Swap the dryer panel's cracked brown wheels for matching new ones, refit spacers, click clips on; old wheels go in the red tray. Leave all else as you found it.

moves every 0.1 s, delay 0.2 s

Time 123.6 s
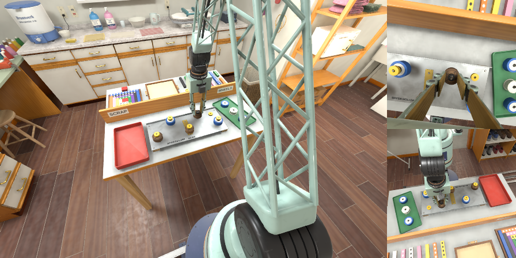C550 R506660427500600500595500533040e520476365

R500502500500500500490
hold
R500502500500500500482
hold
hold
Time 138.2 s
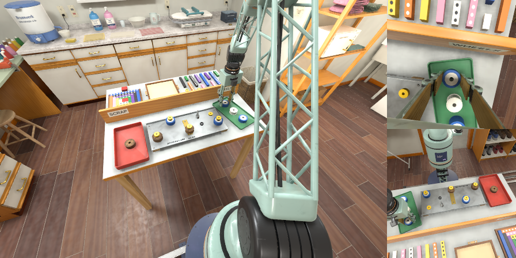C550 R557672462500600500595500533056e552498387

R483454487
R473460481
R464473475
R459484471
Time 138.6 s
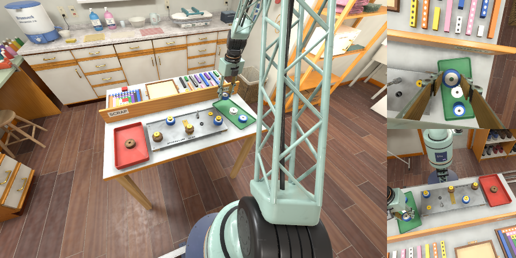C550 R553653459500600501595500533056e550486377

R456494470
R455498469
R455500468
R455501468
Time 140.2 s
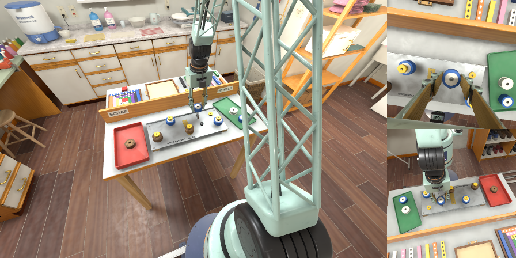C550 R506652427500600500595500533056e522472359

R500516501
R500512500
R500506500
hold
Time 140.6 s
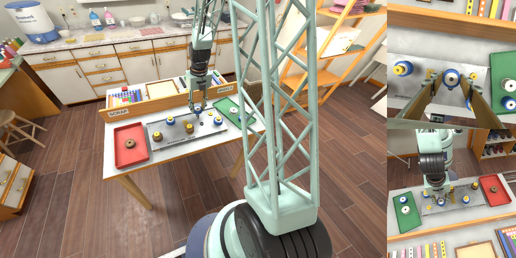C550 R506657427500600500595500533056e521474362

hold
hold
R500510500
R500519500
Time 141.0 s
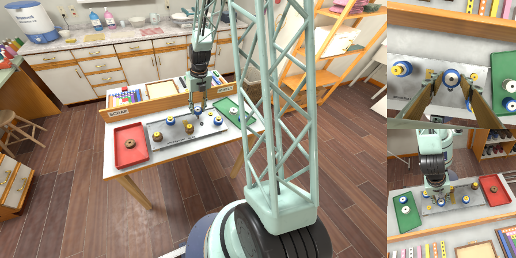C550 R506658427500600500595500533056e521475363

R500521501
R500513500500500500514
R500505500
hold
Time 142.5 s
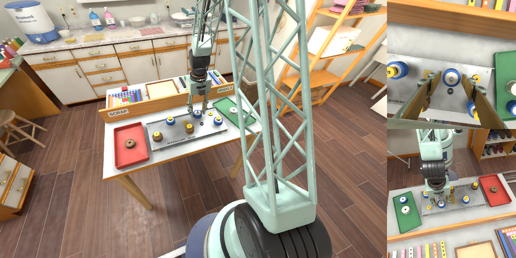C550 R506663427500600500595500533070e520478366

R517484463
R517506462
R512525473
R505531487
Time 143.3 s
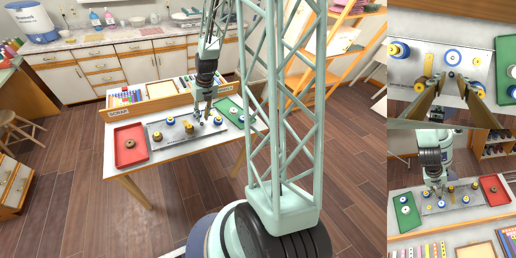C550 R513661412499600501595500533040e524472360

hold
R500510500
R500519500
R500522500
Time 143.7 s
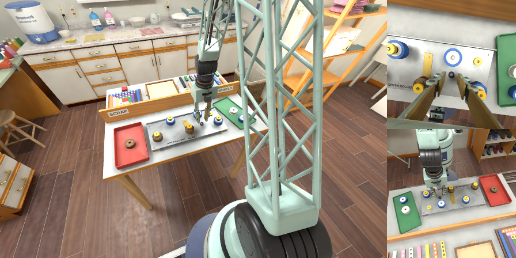C550 R513663412500600500595500533040e523473361

R500515499
hold
R500502500
R500500500
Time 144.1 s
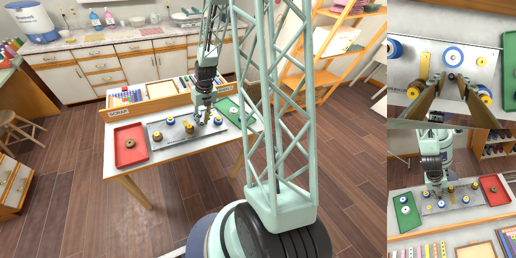C549 R513670412500600500595500533040e522477366

R500501501500500500472
hold
R500500500
hold
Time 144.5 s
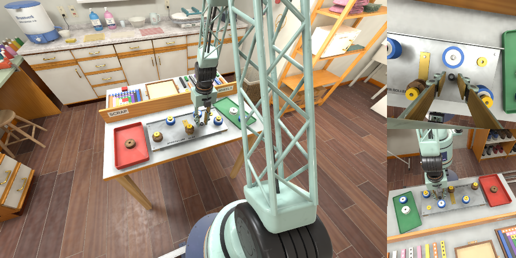C550 R513671412500600500595500533040e522478366

hold
hold
hold
hold
R500490500
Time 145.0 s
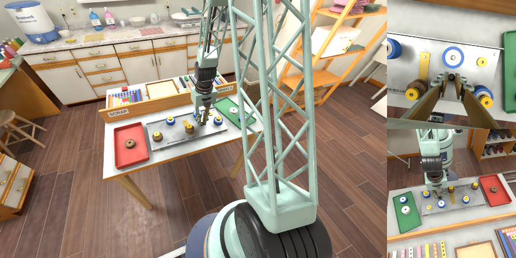C550 R513671412500600500595500533022e522478367

R500478501
R499464503
R496457508
R492459516
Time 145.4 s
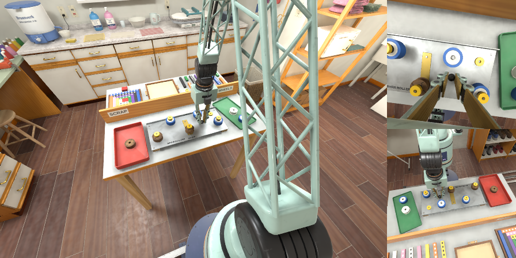C550 R513667412500600500595500533022e523475363

R489468525
R487486530
R488499528
R491509520
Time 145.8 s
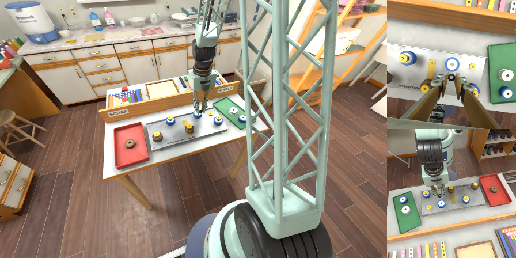C550 R509649420500600500595500533022e524468354

R496511511
R499507504
hold
hold
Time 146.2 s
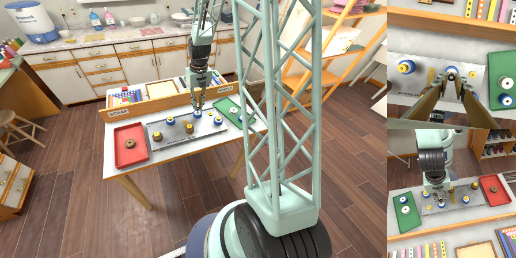C550 R506652427500600499595500533022e521472359

hold
R500508500
R500515500
R500517500
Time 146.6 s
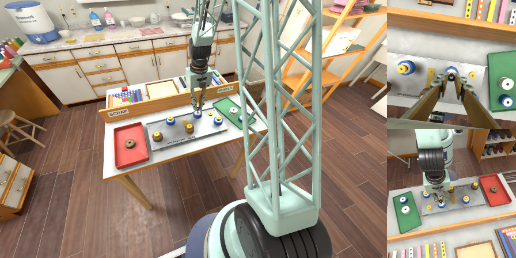C550 R506653427500600500595500533022e522472360

R500512500
hold
R500502500
hold
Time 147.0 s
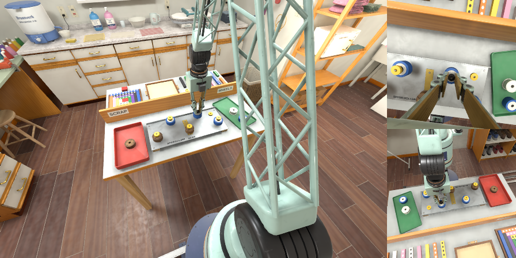C550 R506658427500600500595500533022e521475363

hold
R500502500
R500505500500500500513
hold
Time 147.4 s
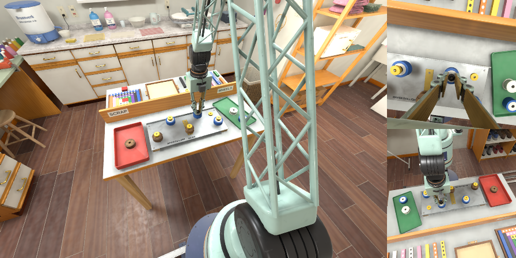C550 R506659427500600500595500533022e521475364

hold
hold
hold
hold
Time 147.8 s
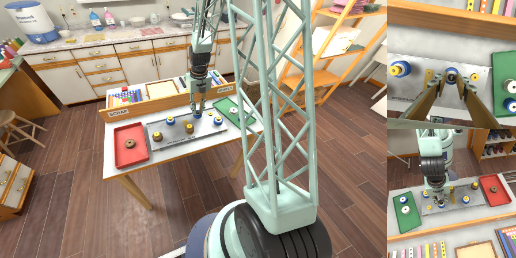C550 R506660427500600500595500533036e520476365

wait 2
R500490500
R503480501500500500511
R518476506
R534482512
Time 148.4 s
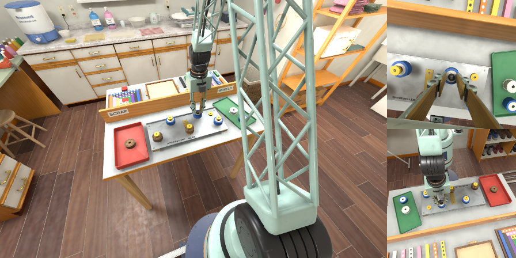C550 R506659427500600500595500533036e521475363

R545495516
R546507516
R535520513
R521528508
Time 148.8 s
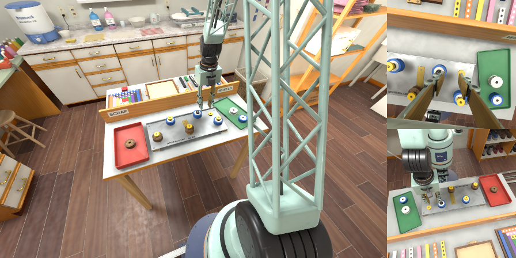C549 R521652432499600500595501533047e529472361

R509525503
R503518500
R500509499
hold
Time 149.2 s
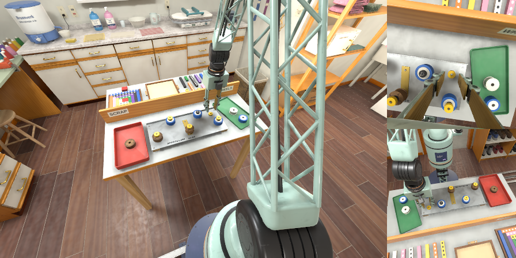C550 R529662435499600499595501533047e535478369

hold
hold
R500510501
R500519501
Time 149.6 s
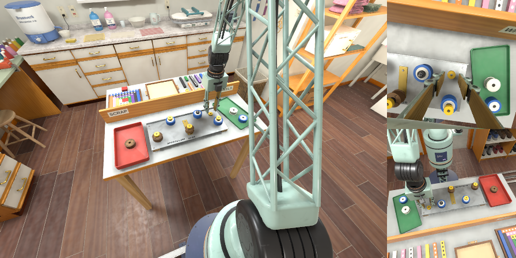C550 R529663434500600500594500533047e534480371

R500522500
R500515499
R500507500
hold
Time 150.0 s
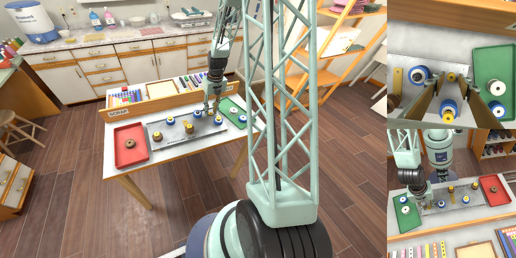C550 R529670435500600499595500533047e534483374

hold
R500501500500500500472
hold
hold
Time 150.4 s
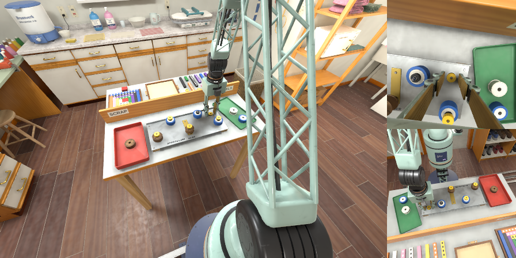C550 R529671435500600500595500533047e534484375

hold
hold
hold
hold
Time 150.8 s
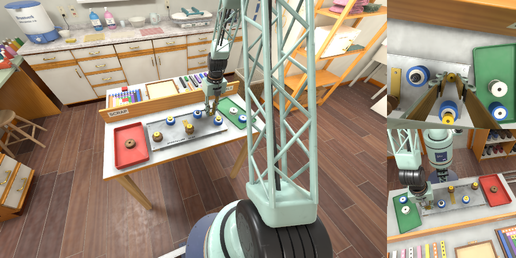C550 R529671435500600500595500533030e534484376

hold
R499488500
R498474499
R493458497
R486453496
R472460490
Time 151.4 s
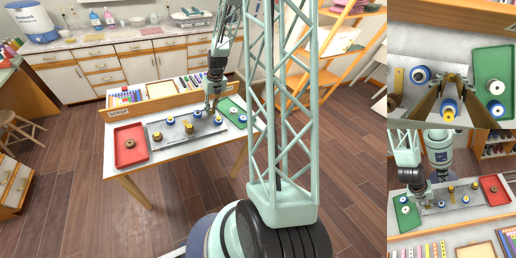C550 R528666434500600500595500533029e534481372

R461473486
R458491485
R463501487
R474509492
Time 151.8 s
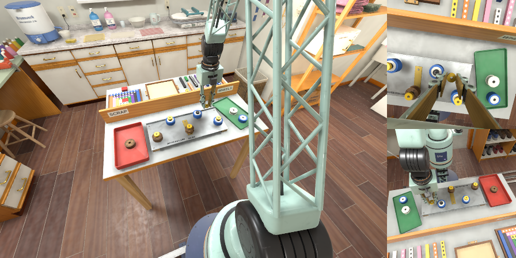C550 R518650431500600501595499532029e529471360

R485511495
R494507498
hold
hold
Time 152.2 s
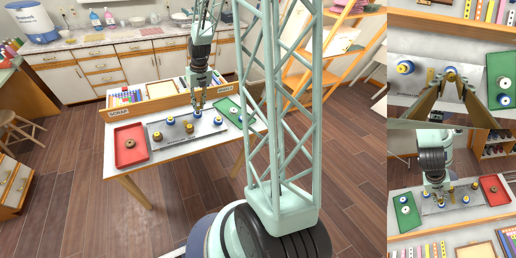C550 R507651427501600500595499533029e521472359

hold
R500507500
R500513500
R500516500
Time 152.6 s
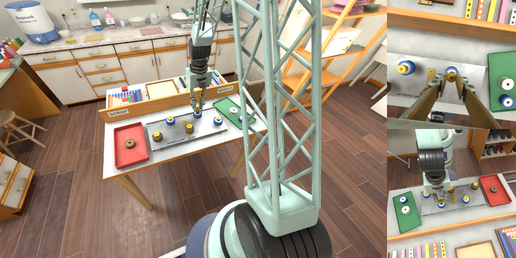C550 R506653427500600500595500533029e521472360

R500515500
R500513500
R500514500
R500515500
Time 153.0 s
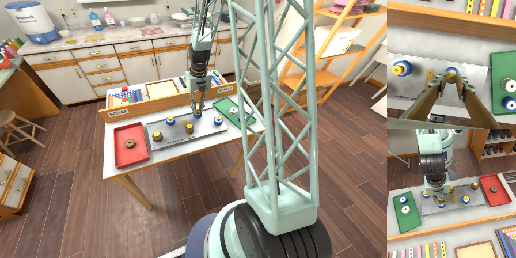C550 R506658427500600500595500533029e521475363

hold
hold
hold
R500505500
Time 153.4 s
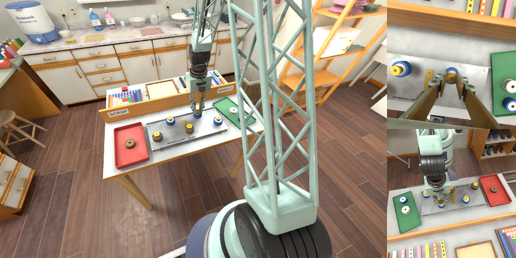C549 R506659427500600500595500533030e520476364

R500499500
R500498500
hold
hold
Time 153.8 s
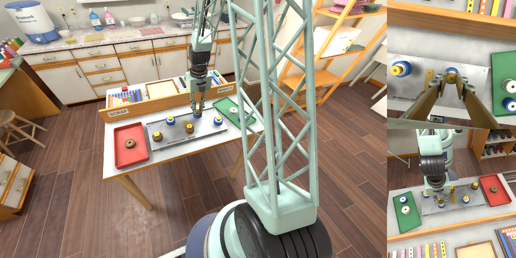C550 R506659427500600500594500533029e521475364

R500498500500500500511
hold
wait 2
R500497500
R500490500
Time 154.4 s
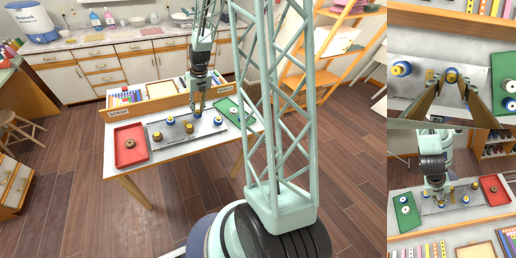C550 R506658427500600500595500533040e521475363

R497484492500500500506
R492482477
R486485463
R482491455
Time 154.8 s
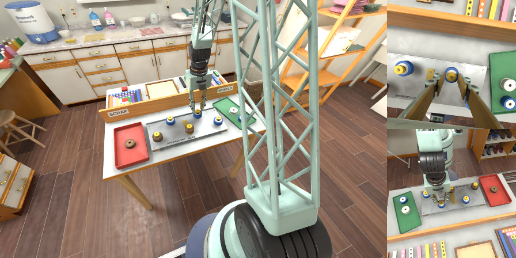C550 R506654426500600500595500533047e521473360

R481498452
R482503453
R484506459
R488512468
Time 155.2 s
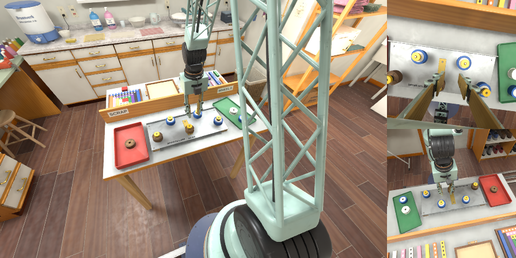C550 R499650409500600501595499533046e517465349

R492516480
R497516491
R499512498
R500506500
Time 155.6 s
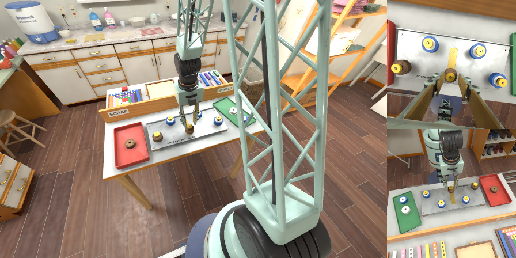C550 R494654395501600501594499533046e512464345

hold
hold
R500500500500500500472
hold
